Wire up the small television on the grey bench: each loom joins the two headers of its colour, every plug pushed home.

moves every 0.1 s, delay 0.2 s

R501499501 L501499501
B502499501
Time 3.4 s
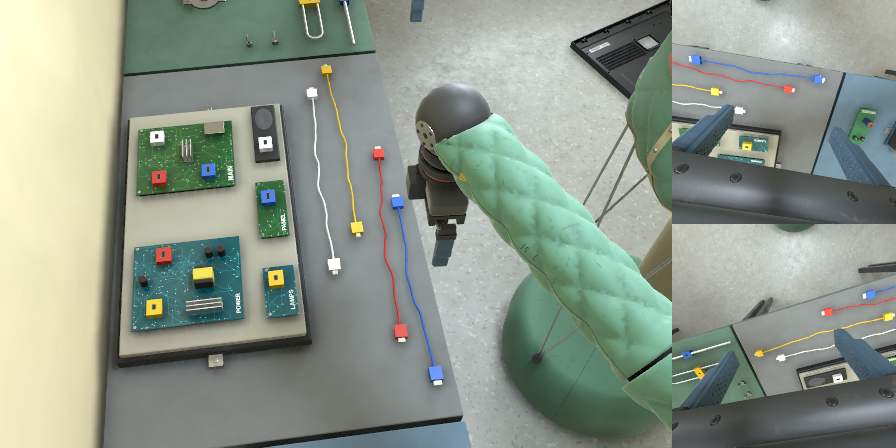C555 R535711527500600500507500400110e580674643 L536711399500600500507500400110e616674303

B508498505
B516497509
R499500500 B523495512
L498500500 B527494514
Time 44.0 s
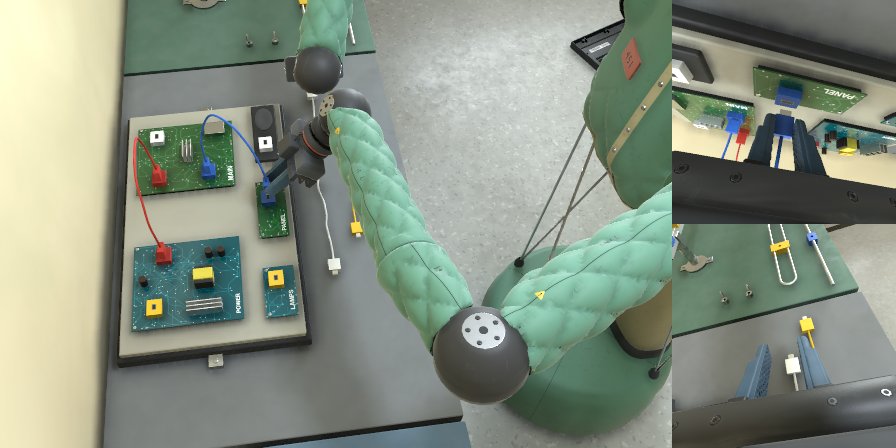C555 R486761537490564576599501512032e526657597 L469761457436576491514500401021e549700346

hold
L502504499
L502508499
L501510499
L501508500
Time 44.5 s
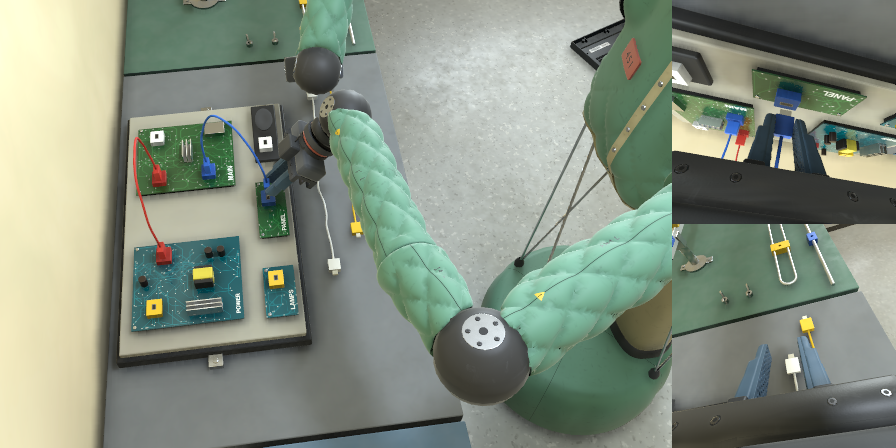C555 R486761538490564576599501512032e526657597 L469764457436576491514500401021e549701346

L502509500e498505503
L502512500
L502516499
L502517499
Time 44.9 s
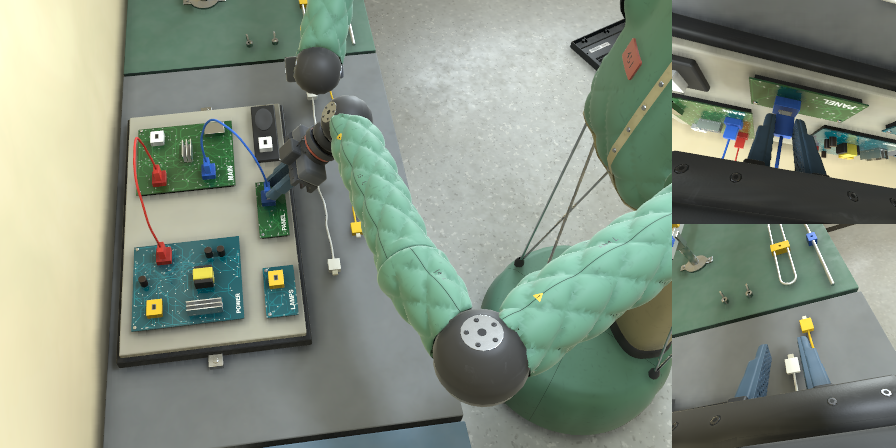C555 R487761538490564576599501512032e526657597 L469765457434575490514500401021e549702347

L502514499
L502513499
L502507499
L502500499
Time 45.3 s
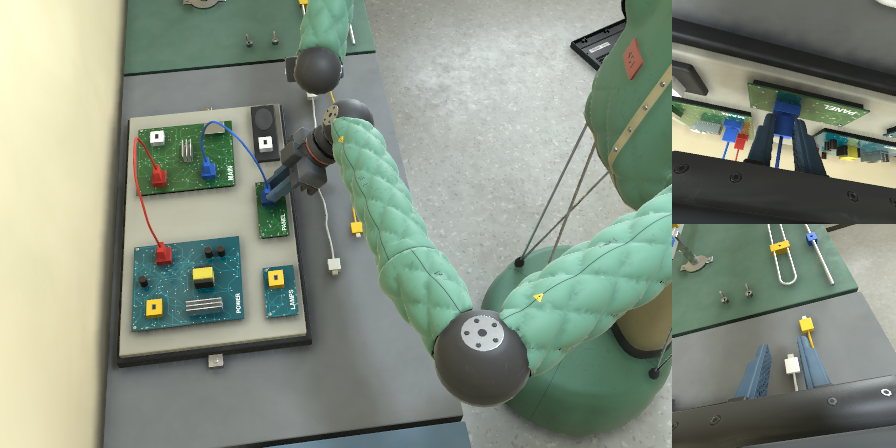C555 R486761537490564576599501512032e526658597 L469767457434574491514500401021e549703347

L502499499
hold
R503497500500500500500
hold
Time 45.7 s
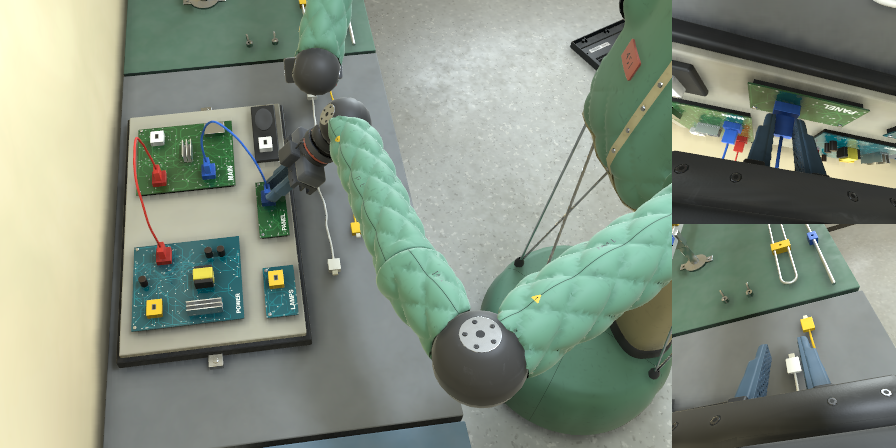C555 R486761538490564576599500512032e526658597 L469767457436576491514500401021e549703347

hold
R501498499 L502498499
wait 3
L502497499
hold
hold
L501498499
hold
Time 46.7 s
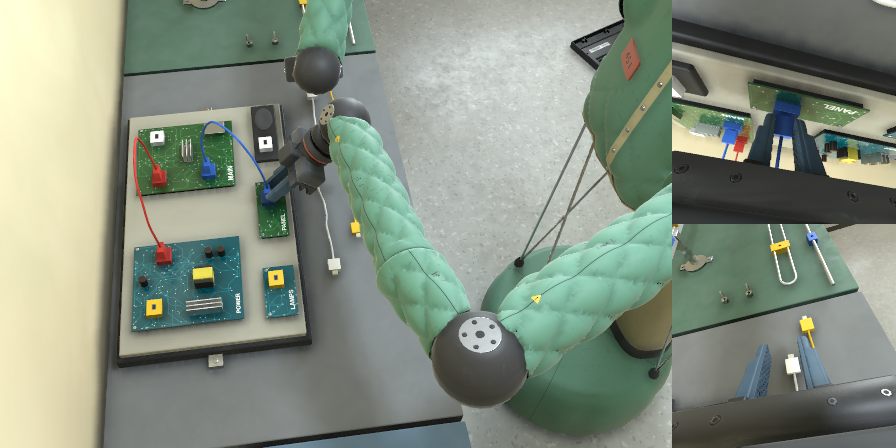C555 R486761538490564576599500512032e526657597 L469767457436576491514500401021e549703346

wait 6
L501499499500500500511
hold
hold
hold
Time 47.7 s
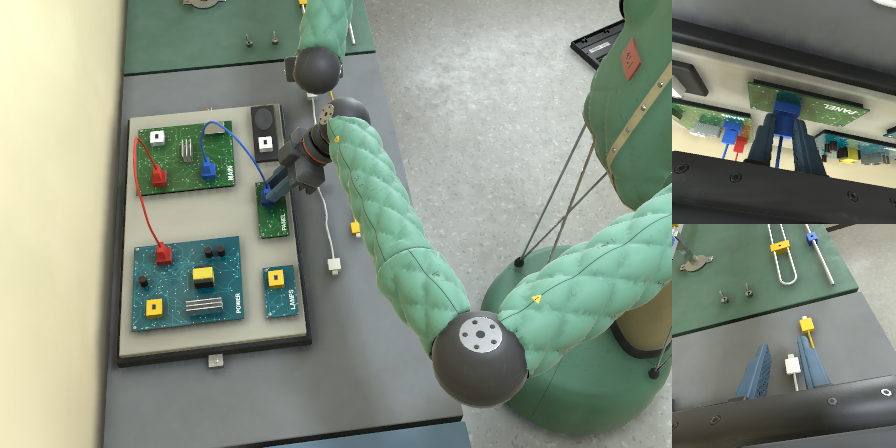C555 R486761538490564576599500512032e526657597 L469767457436577491514500401032e549703346

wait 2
R501501499 L503496500
R501511499 L511486501
R502521500 L519479500498501499500
R502524500 L522480498494507493500
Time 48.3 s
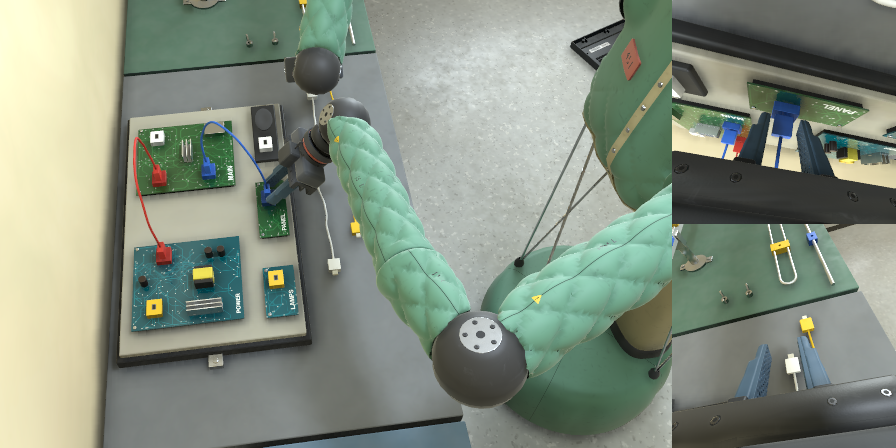C555 R486761537490564576599500512032e526658597 L469766457436576491514500401032e549703346

R501521500e492513493 L523486495489512486500e500477500
R501511500e493510491 L521492493486515483500e499476503
R501502499 L519495491485517481500e498480504
L518497489485517480500e497483506
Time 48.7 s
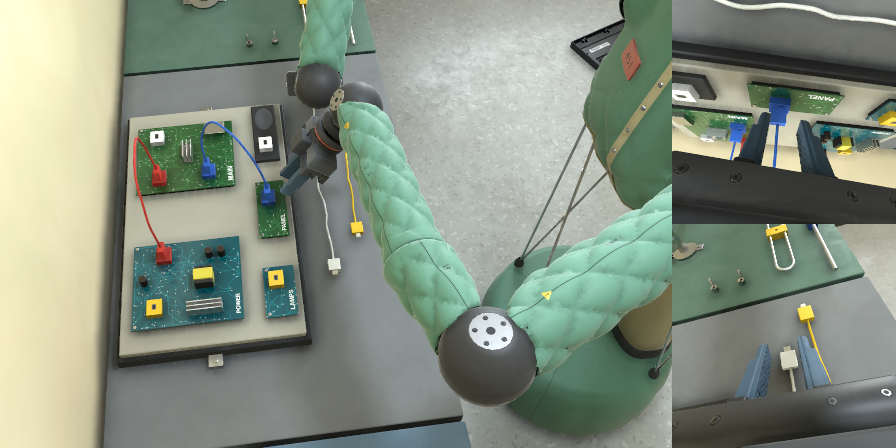C555 R486772538491564576599500512032e523663595 L479759456446583489501488401032e550692345

L517497487485517481500
L516498485485517481500
R501499500 L516499483485517480500
L515500480484517481500
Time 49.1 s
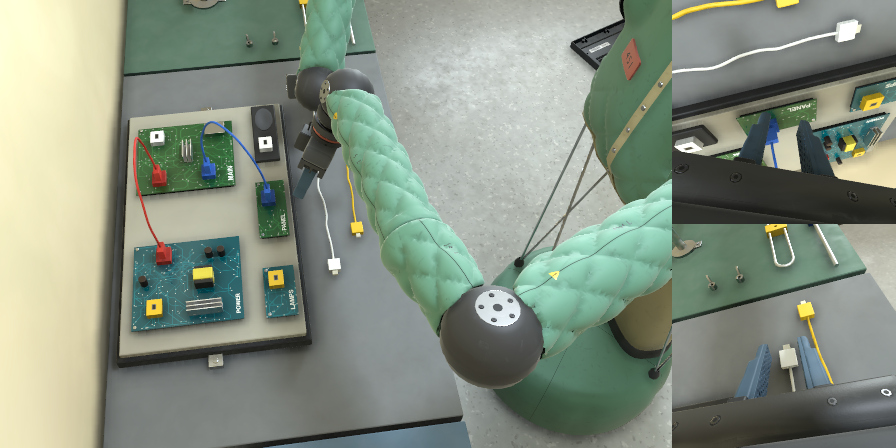C555 R486772537490564576599500512032e523664595 L486758452468593481469470410032e550685347

L514500478484517481500
L513500475484517481500
L512501475485517481500e495493510
L512502474485517481500e495487512
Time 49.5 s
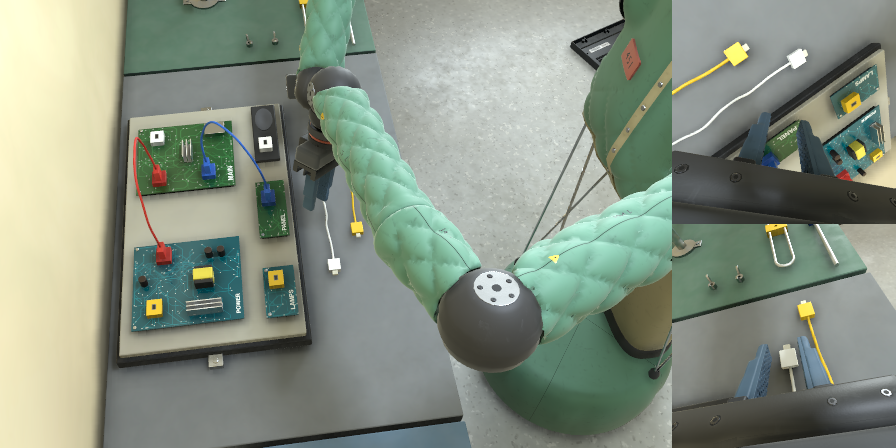C555 R486772538490564576599500512032e523664595 L492759444487593467442466427032e549681349

L510501472484517481500e495476516
L510500471484517481500e495466522
L510500472485517482500e495469523
L509500472485516482500e494485518
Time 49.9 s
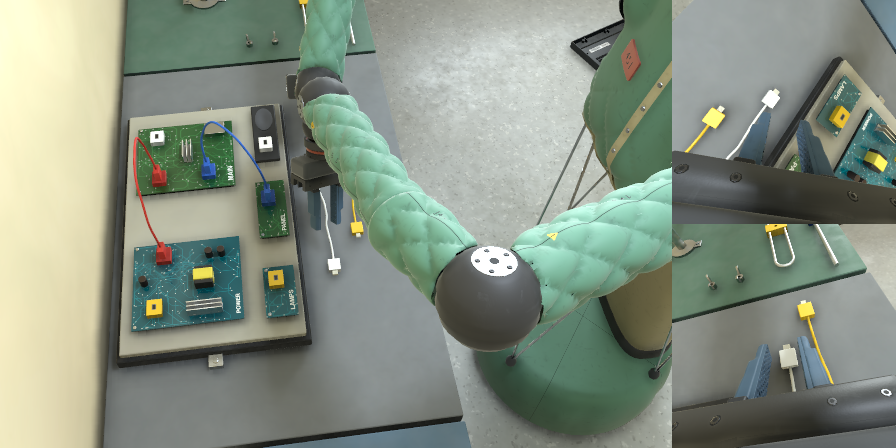C555 R486772538490564576599500512032e523664595 L497760431503584446414475456032e547668355

L508500473486515482500e494497513
L506501478489512486500e495501509
L505500485492509491500
L503498493496505495500
